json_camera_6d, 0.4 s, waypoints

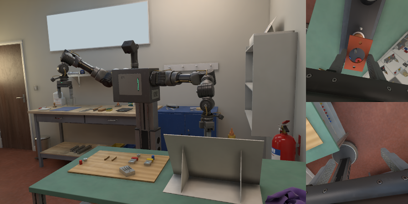R -652 -39 1693, 4 99 14, -88 -3 47, 110. L 309 220 1286, 4 99 13, 2 13 -99, 49. Base. Camera 557, -4 -99 -14
{"right": {"position": [-0.652, -0.039, 1.693], "rotation": [-0.469, 0.139, -0.872, -0.882, -0.030, 0.470], "gripper": 0.110}, "left": {"position": [0.309, 0.220, 1.286], "rotation": [0.999, -0.037, 0.011, 0.016, 0.132, -0.991], "gripper": 0.049}, "base": [0.000, 0.000, 0.000]}

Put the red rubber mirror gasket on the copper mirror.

{"right": {"position": [-0.653, -0.039, 1.694], "rotation": [-0.469, 0.140, -0.872, -0.882, -0.030, 0.470], "gripper": 0.110}, "left": {"position": [0.334, 0.235, 1.290], "rotation": [0.999, -0.037, 0.011, 0.016, 0.132, -0.991], "gripper": 0.039}, "base": [0.000, 0.000, 0.000]}
